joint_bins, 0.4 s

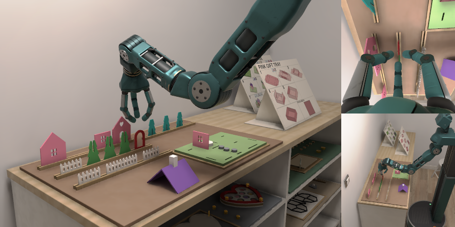R joints 0 32 86 -32 -84 -148, 597 -76 930, 2 -15 -99, -76 64 -11, 24, tips 0 -20 152, 18 10 153, -17 10 152. Torso joints 692. Base. Camera -107 744 1193, 56 -80 -23, -82 -57 -1

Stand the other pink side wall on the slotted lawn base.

120 151 80 149 164 94 42 128 128 128 128 128 128 128 128 128 128 128 128 128
